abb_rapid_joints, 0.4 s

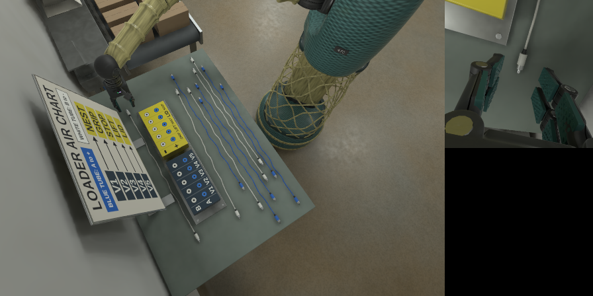R joints 105 63 59 60 102 74 -64, 816 -777 894, 9 -6 -99, 84 -53 10, 50. Torso joints 610. Base. Camera 1116 -165 1809, -32 -12 -94, -45 89 4
MoveAbsJ [105.3,63.0,59.2,59.8,101.7,73.6,-63.6], vmax, fine, tool0;
g_MoveTo 50.0;
Set_torso [610.0];
Set_base [0.0,0.0,0.0];

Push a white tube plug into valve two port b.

MoveAbsJ [104.6,63.0,59.3,58.7,102.3,73.2,-64.6], vmax, fine, tool0;
Set_base [-0.1,0.0,0.0];
